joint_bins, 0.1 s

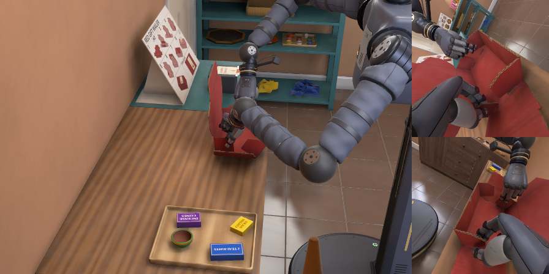R joints 87 47 -122 98 126 -35 -59, 444 -153 848, -14 0 -99, 11 99 -1, 9, tips 15 35 125, 23 60 125, 6 57 126, -10 40 66, -21 39 60. L joints 37 35 -56 102 61 -55 -51, 508 60 849, 38 -1 -92, 3 100 0, 0, tips 16 -40 123, 24 -51 124, 7 -51 125, -10 -43 56, -22 -42 51. Torso joints 733. Base. Camera 361 1552 1763, 13 -85 -51, -99 -15 0

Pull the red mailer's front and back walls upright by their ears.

128 129 127 129 127 130 130 0 128 129 128 128 127 128 128 127 129 128 128 128 128 128 128 128 128 128 128 128 128 128 1 128 128 128 128 128 128 128 128 128 128 128 128 128 128 128 128 128 128 128
